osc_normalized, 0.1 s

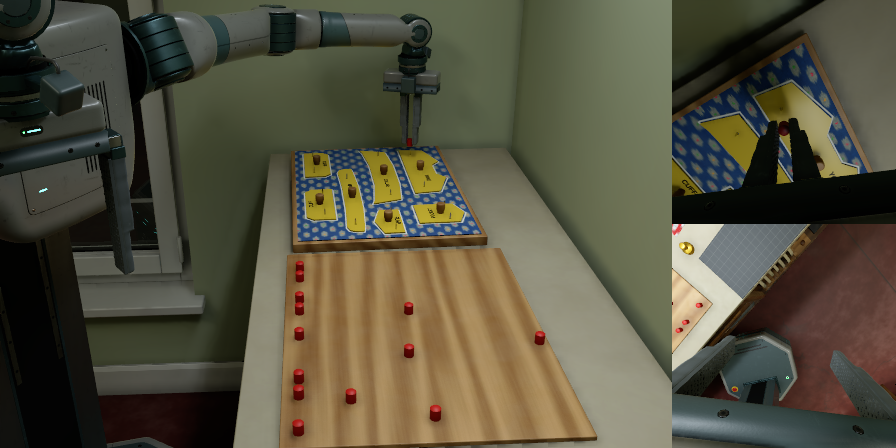R 433 -301 331, 0 0 -100, -38 -93 0, 128. L 231 922 73, 0 -2 -100, 98 21 0, 14. Base. Camera 982 -707 677, -46 78 -42, 86 50 -2

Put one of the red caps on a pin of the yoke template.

[0.000, 0.000, 0.000, 0.000, 0.000, 0.000, -1.00, -0.001, 0.007, -0.008, -0.001, -0.008, 0.006, 0.99, 0.000, 0.000, 0.000]
